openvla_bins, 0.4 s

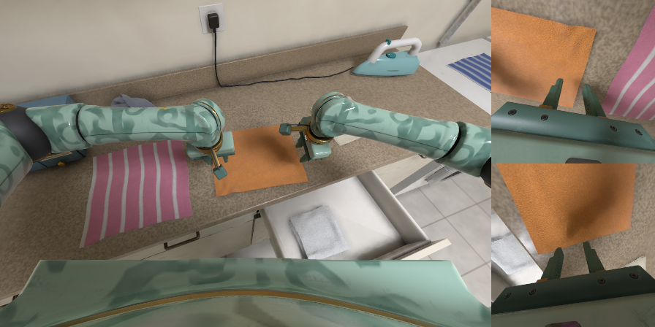R 174 -35 607, -5 32 94, -18 -93 31, 39. L -84 -13 576, 1 32 95, -99 14 -3, 39. Base. Head 0 58. Camera 1461, 0 -53 -85

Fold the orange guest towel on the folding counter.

127 123 133 121 128 128 90 126 125 132 119 109 74 90 128 128 128 128 128
